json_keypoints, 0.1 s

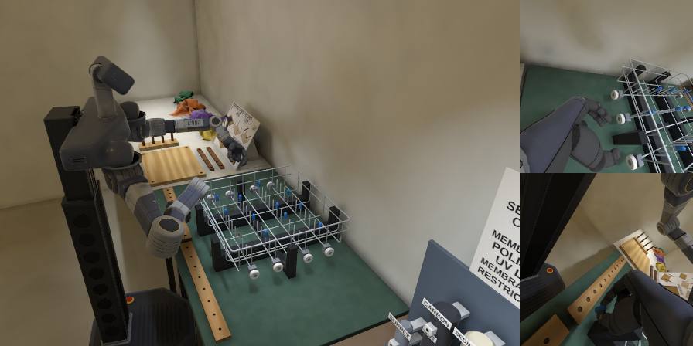R 264 -79 110, 6 12 -99, -43 90 8, 0, tips 15 34 124, 17 56 125, 7 44 68, -9 40 61, -21 39 55. L 537 251 171, -16 -87 -47, -90 -6 43, 46, tips 14 -16 124, 23 -77 125, 6 -78 125, -10 -40 66, -22 -39 59. Base. Camera 264 -1349 986, 21 85 -48, 97 -23 0
{"right": {"points": [257.0, -93.6, 229.2, 268.4, -88.1, 109.4, 259.7, -69.9, 111.1], "thumb": [15.0, 34.3, 124.1], "index": [16.6, 55.5, 125.3], "middle": [6.6, 43.6, 68.2], "ring": [-9.4, 40.0, 60.5], "little": [-21.1, 39.3, 54.7]}, "left": {"points": [556.5, 355.2, 227.4, 507.0, 248.9, 185.5, 566.7, 252.9, 157.2], "thumb": [14.5, -16.0, 124.1], "index": [23.4, -76.8, 125.1], "middle": [5.9, -77.6, 125.2], "ring": [-10.0, -40.4, 65.6], "little": [-21.8, -39.4, 59.1]}, "base": [0.0, 0.0, 0.000]}

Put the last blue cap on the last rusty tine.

{"right": {"points": [274.6, -111.2, 286.9, 286.2, -106.4, 167.1, 278.7, -87.9, 168.8], "thumb": [15.9, 43.7, 121.6], "index": [18.1, 45.7, 122.5], "middle": [6.6, 43.5, 66.1], "ring": [-10.4, 40.1, 58.1], "little": [-21.0, 40.4, 53.1]}, "left": {"points": [556.6, 355.1, 227.7, 507.1, 248.9, 185.8, 566.7, 252.9, 157.4], "thumb": [14.5, -15.7, 124.1], "index": [23.4, -76.9, 125.1], "middle": [5.9, -77.6, 125.1], "ring": [-10.0, -40.4, 65.8], "little": [-21.6, -39.4, 59.1]}}
